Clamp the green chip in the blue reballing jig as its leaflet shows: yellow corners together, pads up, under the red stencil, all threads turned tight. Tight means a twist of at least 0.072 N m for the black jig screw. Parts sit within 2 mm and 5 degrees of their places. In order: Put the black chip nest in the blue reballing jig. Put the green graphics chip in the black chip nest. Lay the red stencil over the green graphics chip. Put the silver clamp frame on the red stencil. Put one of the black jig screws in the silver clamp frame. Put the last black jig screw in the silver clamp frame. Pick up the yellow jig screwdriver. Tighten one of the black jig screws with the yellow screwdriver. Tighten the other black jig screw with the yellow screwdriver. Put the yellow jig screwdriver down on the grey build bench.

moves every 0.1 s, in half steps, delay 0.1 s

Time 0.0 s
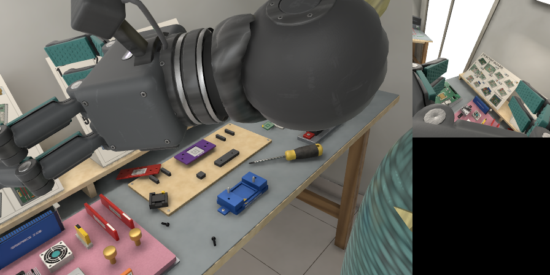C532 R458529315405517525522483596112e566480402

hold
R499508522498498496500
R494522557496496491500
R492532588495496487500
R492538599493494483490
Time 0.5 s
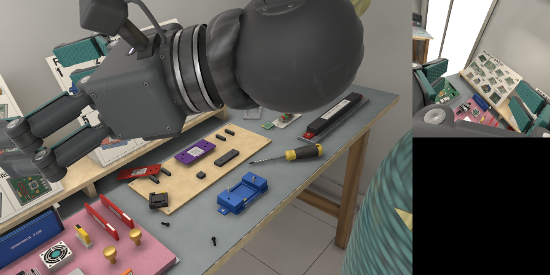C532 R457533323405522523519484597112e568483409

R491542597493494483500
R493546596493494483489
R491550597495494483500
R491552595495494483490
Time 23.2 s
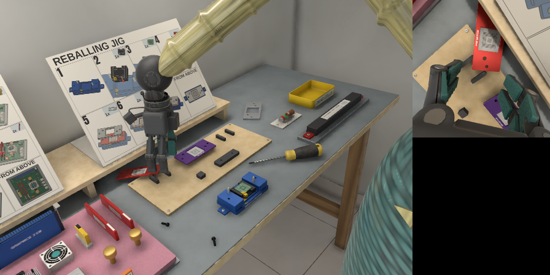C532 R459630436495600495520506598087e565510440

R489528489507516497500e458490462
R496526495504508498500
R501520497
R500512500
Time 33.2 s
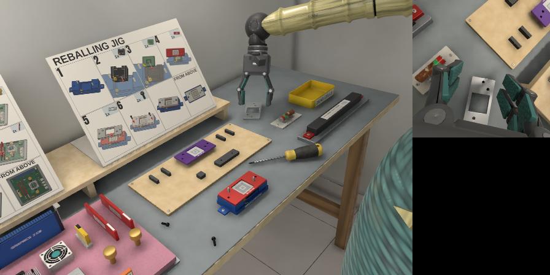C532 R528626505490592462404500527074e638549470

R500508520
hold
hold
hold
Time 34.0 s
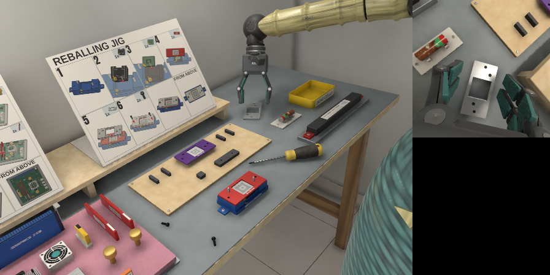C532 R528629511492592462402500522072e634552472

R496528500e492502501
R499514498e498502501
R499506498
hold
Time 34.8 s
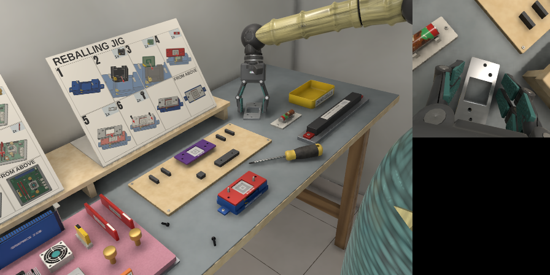C532 R527636511492592461402500521069e632553472

hold
R497500499501500502483
hold
hold
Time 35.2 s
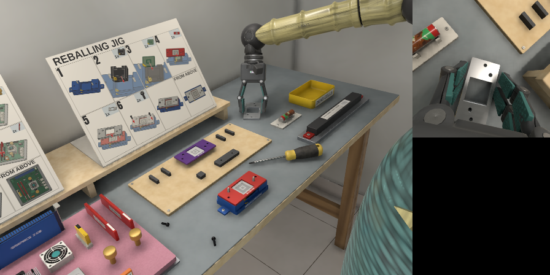C532 R527635511492592462402500521056e632553472

hold
R499500498
R497484493500502500500
R494464481500504500500
R490456450500510500500
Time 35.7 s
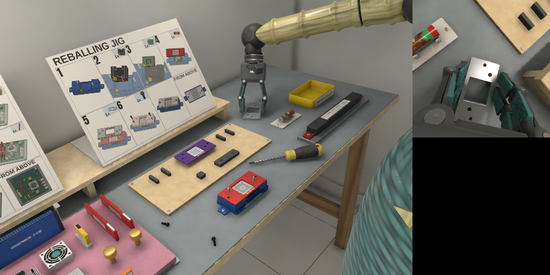C532 R527634511491592462402500522055e632553472

R483458420500514500500
R482468408500516500500
R481474404498518501500
R480480402498518501500
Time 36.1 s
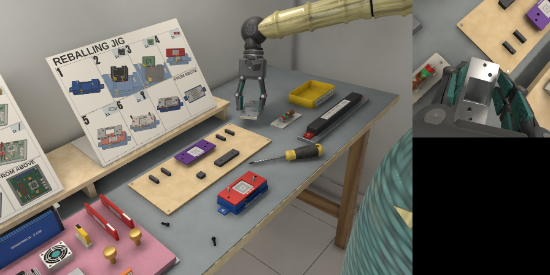C532 R523626496488592464405500531055e638547469

R480484402498516501500
R480486402498516501500
R480488402497518499500e507470486
R479490400497518499500
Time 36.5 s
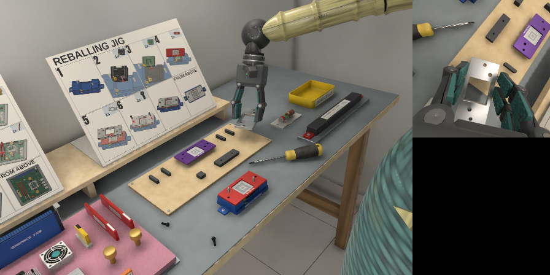C532 R519623474483592465410499544055e643542466

R479492400498516501500
R479492400498516501500
R480494402498518501500
R480496402500518500500
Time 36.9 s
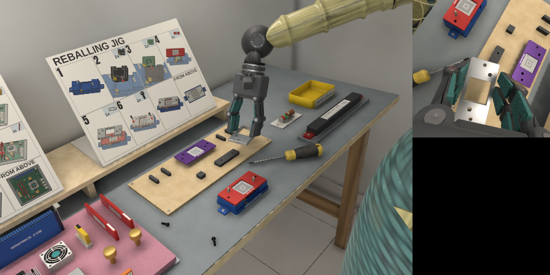C532 R514621452478592467417500555055e642535463

R479496400500516500500
R481500399498516501500e468452481
R482504406498516501500e463450479
R483510420500514500500
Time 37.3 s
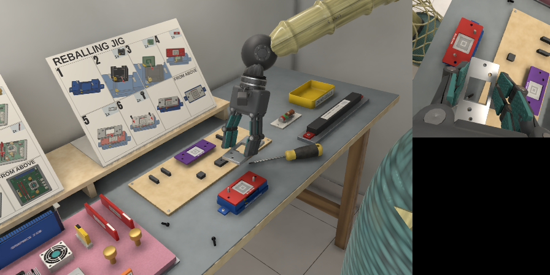C532 R510621430474592470425500566055e637526460

R488512442500510500500
R494508470498506501500
R498502490
R500500500
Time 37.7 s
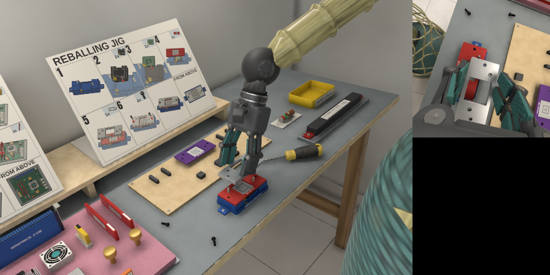C532 R507623417472592473430500572055e630519457

hold
R498500496
R498502479
R499502461
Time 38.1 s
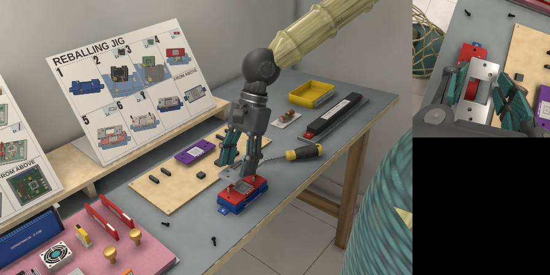C532 R507623417471592472430500572055e630519457

R497502451
R497504453
R497506473
R499508492
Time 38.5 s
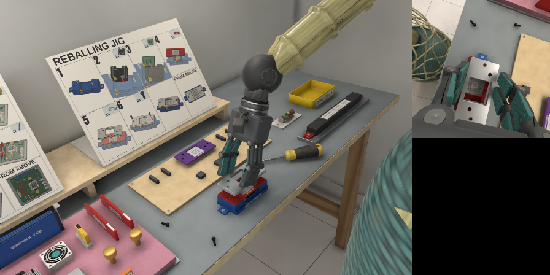C532 R506624408471592473430500572055e625515455

R500508500
R500508500
R500504500
hold
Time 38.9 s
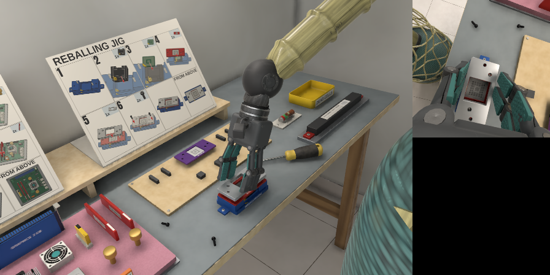C532 R506626407471592472430500572055e623515455

hold
hold
R500506500500500504500
R502512499498500505500
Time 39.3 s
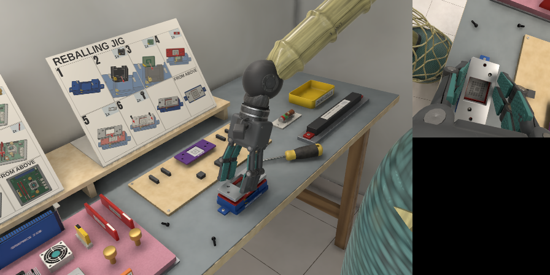C532 R506627407471592472430500572055e623515455

R502510499
hold
hold
R499500498501500502511
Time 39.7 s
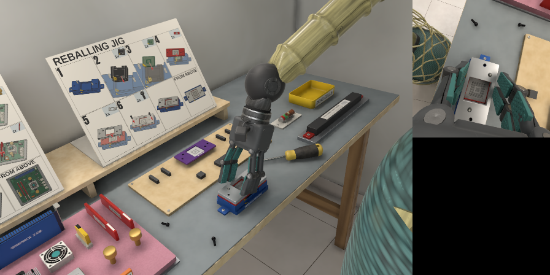C532 R507628407469591472430499572055e624516456

hold
hold
R500500500
R500498500500502500500
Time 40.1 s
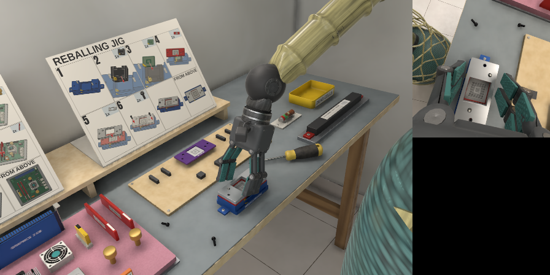C532 R507628407469591472430498572066e624516456

R497484497501506497500
R491470493503510497500
R479472487506520493500e462432451
R468484481508530488491
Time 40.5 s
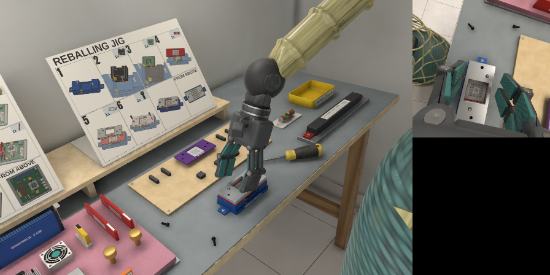C532 R505624406469592475435499576066e623513453

R461490475508536488500
R461494475508536488483
R465496478507534486500
R463498479506534484490
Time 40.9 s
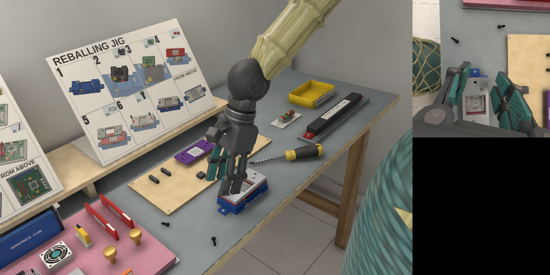C532 R497622401473596489458499591048e605493436

R460498478505534485500
R460500478503534488490e419462422
R463502479503536486500
R460502478502536484493
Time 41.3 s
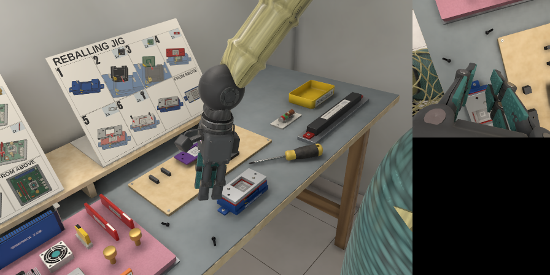C532 R489622397482598498484499599029e586483419

R460504478500534485500e436506473
R463506479500534485500e443514488
R464506481498534486500e443516489
R463508479498534486500e447524503
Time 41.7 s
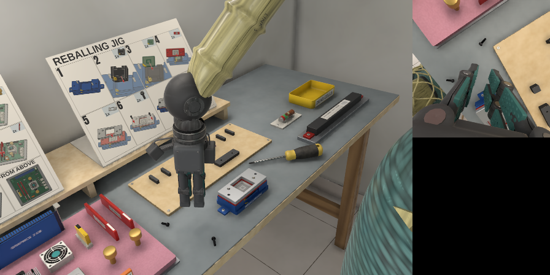C532 R480623392494600501511500599022e571483411

R461512480496534486500e447528503
R464516483495534487500e447532509
R469522483495536487500e453540522
R476526489495532487500e460544528
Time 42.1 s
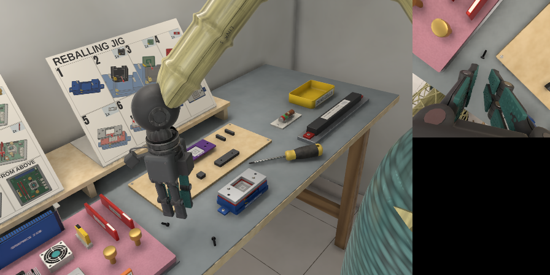C532 R472626388505600498537500593022e558489411

R488518497497518493500e476528521
R497504499499506498500e493508509
hold
R501500497
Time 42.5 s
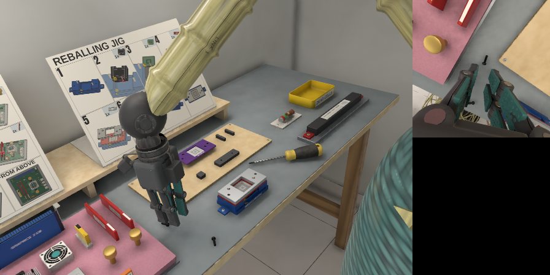C532 R469629387509599495548500588022e553495416

R500506500500500500496
R501522497500502500500
R502538495500504500496
R503536497
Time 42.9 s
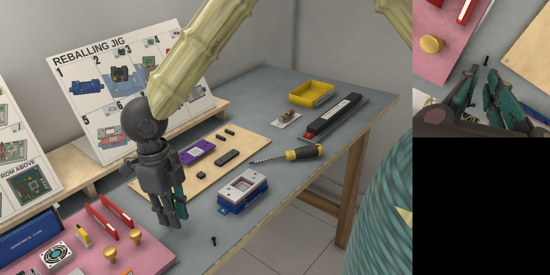C532 R469632386509599495549500587017e552496416

R502524499
R501512502
R500508500
hold
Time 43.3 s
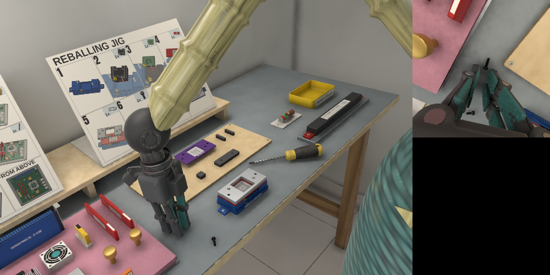C532 R470637386509599495550500587017e549498416

R500506500498502501497
hold
hold
hold
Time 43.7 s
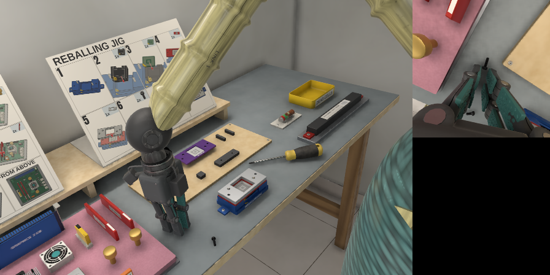C532 R470637386508600495551500586014e549497416

R499506498499498498486
hold
hold
hold
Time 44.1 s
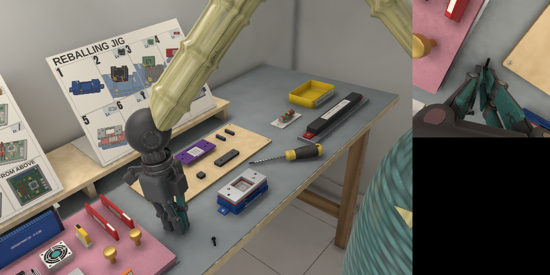C532 R470637387509599496550499587007e549497416

R497502497
R499488498497492497500
R502474504495482493500
R508468509493474490500
R514470512495468487500e511514526
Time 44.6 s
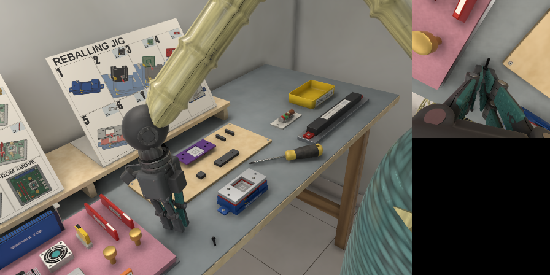C532 R470634387512599494544500590007e550499418

R515472515496466484500e505512517
R517474514497466484500
R521478515497466484500
R522482517497466484500
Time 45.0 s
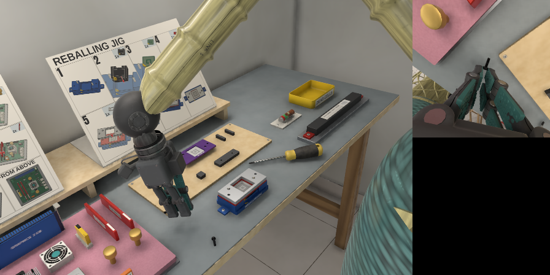C532 R474628390524597495520500598007e553501423

R522484517500464485500
R521484515502464484500
R523486514502466484500
R521488515504466483500
